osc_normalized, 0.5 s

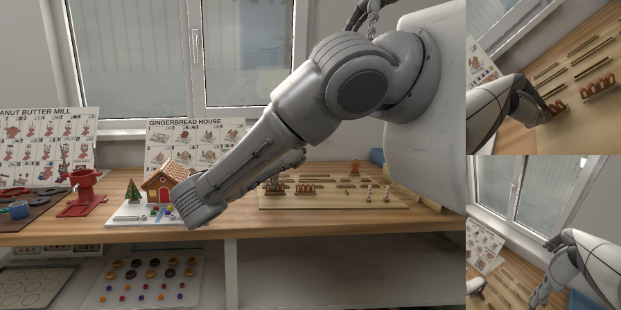R 539 -54 1395, 17 28 -94, 98 4 19, 104, tips 9 -10 133, 25 112 135, 7 113 135, -11 113 131. L 589 192 897, 5 -1 -100, -99 11 -5, 0, tips 17 -42 134, 17 -60 135, 7 -47 77, -11 -44 69. Base. Camera -309 477 1281, 95 -15 -27, -16 -99 -2

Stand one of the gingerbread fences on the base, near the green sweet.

[0.001, -0.003, -0.001, 0.000, 0.000, 0.000, -1.00, 0.000, 0.000, 0.000, 0.000, 0.000, 0.000, 0.000, 0.000, 0.000, 0.000, 0.000, 0.000, -0.050, 0.301, 0.282, 0.000, 0.000, 0.000, 1.00, -0.005, -0.007, 0.002, 0.000, 0.006, 0.003, 0.000, -0.002, -0.029, 0.000, -0.007, -0.032, 0.000, 0.000, 0.000]
